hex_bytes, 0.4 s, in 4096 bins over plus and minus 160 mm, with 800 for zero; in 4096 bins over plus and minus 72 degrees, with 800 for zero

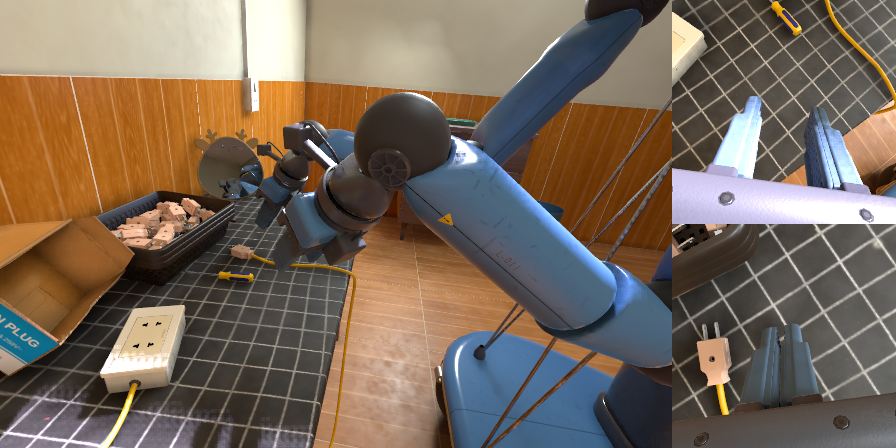R -141 304 682, -44 87 23, 46 0 89, 5. L -36 213 377, -41 76 50, 78 0 63, 36. Camera 879, 3 40 91, 100 -7 0

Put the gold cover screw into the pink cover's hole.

8114DF839800800800FFE8018018018008008009D3
